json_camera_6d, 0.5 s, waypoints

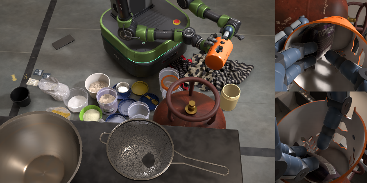R 410 -209 1670, 36 24 -90, -66 -61 -43, 95, tips 0 -58 145, 12 54 147, -12 56 147. L 418 -213 1683, -44 80 -40, -9 -48 -87, 12, tips 0 15 146, 12 -14 146, -12 -14 146. Camera 1708, -4 -58 -81
{"right": {"position": [0.410, -0.209, 1.670], "rotation": [0.656, -0.753, 0.058, -0.665, -0.612, -0.429], "gripper": 0.095, "thumb": [0.000, -0.058, 0.145], "index": [0.012, 0.054, 0.147], "middle": [-0.012, 0.056, 0.147]}, "left": {"position": [0.418, -0.213, 1.683], "rotation": [0.893, 0.345, -0.288, -0.094, -0.483, -0.871], "gripper": 0.012, "thumb": [0.000, 0.015, 0.146], "index": [0.012, -0.014, 0.146], "middle": [-0.012, -0.014, 0.146]}}

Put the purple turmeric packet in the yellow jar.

{"right": {"position": [0.400, -0.184, 1.687], "rotation": [0.589, -0.785, -0.193, -0.749, -0.441, -0.495], "gripper": 0.080, "thumb": [0.000, -0.026, 0.144], "index": [0.012, 0.031, 0.146], "middle": [-0.012, 0.033, 0.147]}, "left": {"position": [0.407, -0.191, 1.696], "rotation": [0.893, 0.347, -0.287, -0.200, -0.267, -0.943], "gripper": 0.013, "thumb": [0.000, 0.016, 0.145], "index": [0.012, -0.014, 0.147], "middle": [-0.012, -0.014, 0.147]}}
